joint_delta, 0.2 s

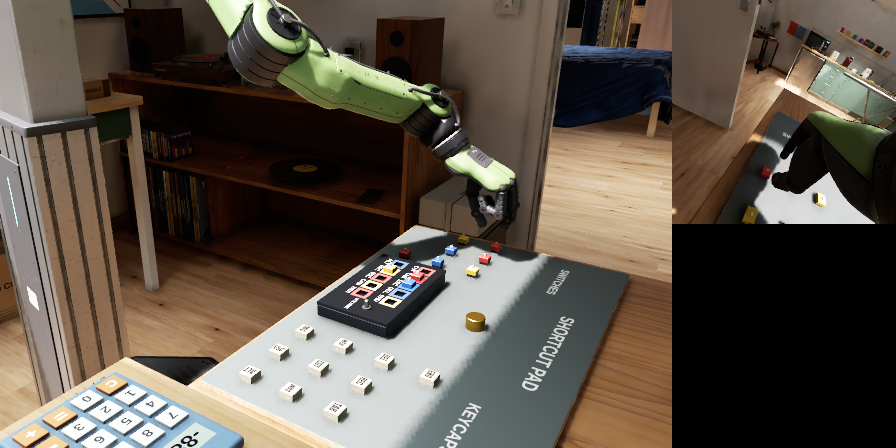R joints -3 41 68 -52 89, 400 -591 69, 16 -5 -99, 19 -98 8, 12, tips 15 27 125, 15 66 126, 6 44 74, -10 40 66. Torso joints 797. Base. Camera -452 -1083 445, 65 66 -37, 72 -70 0

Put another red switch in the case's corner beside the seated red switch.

R558477409542454501t500499500i499500500m500500500r500500500 B500500500
